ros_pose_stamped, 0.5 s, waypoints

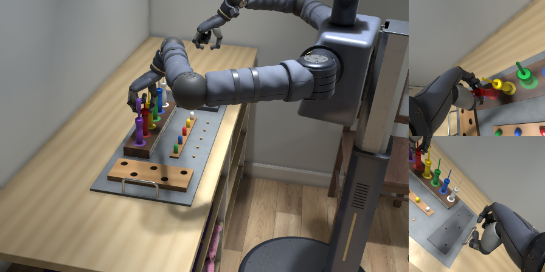R 539 -187 227, 0 0 -100, 92 40 0, 11, tips 17 28 106, 18 66 108, 6 44 74, -10 40 66, -21 39 59. L 588 208 142, -14 9 -99, -91 -41 9, 19, tips 15 -30 125, 24 -64 126, 6 -63 126, -10 -40 66, -22 -39 59. Base. Camera -101 1437 854, 31 -81 -50, -92 -39 5
right_pose: {position: {x: 0.5393, y: -0.1866, z: 0.2268}, orientation: {x: -0.546, y: -0.838, z: 0.000, w: 0.002}}
right_gripper: {position: 0.0113}
right_thumb: {thumb_x: 0.0173, thumb_y: 0.0283, thumb_z: 0.1064}
right_index: {index_x: 0.0178, index_y: 0.0655, index_z: 0.1078}
right_middle: {middle_x: 0.0064, middle_y: 0.0438, middle_z: 0.0744}
right_ring: {ring_x: -0.0096, ring_y: 0.0403, ring_z: 0.0655}
right_little: {little_x: -0.0213, little_y: 0.0392, little_z: 0.0593}
left_pose: {position: {x: 0.5876, y: 0.2084, z: 0.1421}, orientation: {x: 0.835, y: -0.543, z: -0.083, w: 0.000}}
left_gripper: {position: 0.0189}
left_thumb: {thumb_x: 0.0149, thumb_y: -0.0298, thumb_z: 0.1247}
left_index: {index_x: 0.0242, index_y: -0.0640, index_z: 0.1258}
left_middle: {middle_x: 0.0063, middle_y: -0.0633, middle_z: 0.1258}
left_ring: {ring_x: -0.0097, ring_y: -0.0404, ring_z: 0.0661}
left_little: {little_x: -0.0217, little_y: -0.0395, little_z: 0.0592}
base: {forward: 0.0000, left: 0.0000, turn_left: 0.000}

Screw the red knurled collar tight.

right_pose: {position: {x: 0.5391, y: -0.1867, z: 0.2269}, orientation: {x: -0.546, y: -0.838, z: 0.000, w: 0.002}}
right_gripper: {position: 0.0116}
right_thumb: {thumb_x: 0.0173, thumb_y: 0.0278, thumb_z: 0.1063}
right_middle: {middle_x: 0.0064, middle_y: 0.0438, middle_z: 0.0745}
right_ring: {ring_x: -0.0097, ring_y: 0.0403, ring_z: 0.0651}
right_little: {little_x: -0.0207, little_y: 0.0390, little_z: 0.0588}
left_pose: {position: {x: 0.5861, y: 0.2090, z: 0.1410}, orientation: {x: 0.503, y: -0.860, z: -0.075, w: -0.034}}
left_gripper: {position: 0.0016}
left_thumb: {thumb_x: 0.0159, thumb_y: -0.0448, thumb_z: 0.1197}
left_index: {index_x: 0.0225, index_y: -0.0557, index_z: 0.1230}
left_middle: {middle_x: 0.0059, middle_y: -0.0559, middle_z: 0.1229}
left_ring: {ring_x: -0.0096, ring_y: -0.0405, ring_z: 0.0613}
left_little: {little_x: -0.0206, little_y: -0.0395, little_z: 0.0558}
